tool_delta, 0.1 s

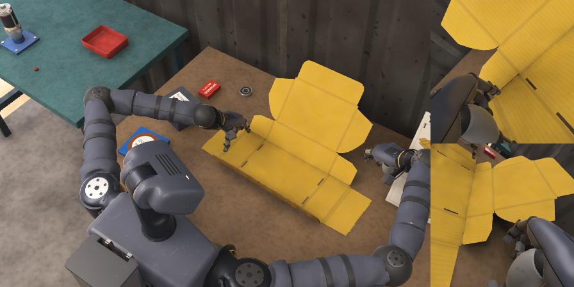R 361 1285 922, -9 99 14, -50 -17 85, 42, tips 15 8 118, 15 86 120, 6 44 74, -10 40 66, -21 39 60. L -49 1332 1113, 2 100 2, -74 3 -67, 63, tips 15 6 125, 15 -99 126, 7 -43 70, -10 -40 61, -22 -40 55. Base. Camera 1370, -7 77 64, 100 9 0

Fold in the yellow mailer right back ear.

R500500501500500500501t501500500i500501501m500500501r500500500l500500499 L522497500501500498504t500503499i500496499m500500504r500501502l500500501 B500500500
